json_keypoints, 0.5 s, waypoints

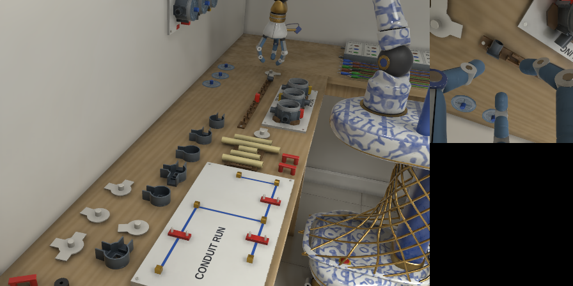R 488 -120 109, 3 -2 -100, 2 100 -2, 49, tips 0 -31 147, 29 17 147, -28 16 147. Base. Camera 241 1546 655, 23 -84 -49, -96 -29 5
{"arm": {"points": [483.4, -117.9, 228.6, 487.0, -154.8, 109.4, 488.1, -86.0, 108.0], "thumb": [0.0, -31.2, 146.9], "index": [28.8, 16.7, 146.8], "middle": [-28.3, 16.3, 146.6]}, "base": [0.0, 0.0, 0.000]}

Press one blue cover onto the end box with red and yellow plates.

{"arm": {"points": [607.2, -193.7, 226.8, 631.4, -219.3, 109.8, 608.0, -179.4, 105.4], "thumb": [0.0, -22.2, 145.9], "index": [18.8, 10.9, 145.8], "middle": [-19.0, 10.9, 145.6]}, "base": [0.0, -0.1, 0.000]}
